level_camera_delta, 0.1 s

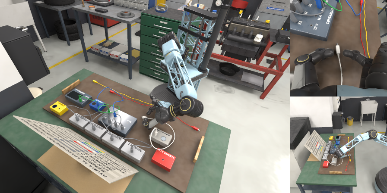R 39 674 556, -65 68 34, 36 -12 93, 24, tips 0 -25 158, 30 123 158, 0 22 160, -30 122 159. Base. Camera 704, 3 68 73, 100 -5 0

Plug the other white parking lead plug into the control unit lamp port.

R500508500499500499501t500500500i500502498m500500500r500503498 B500500500
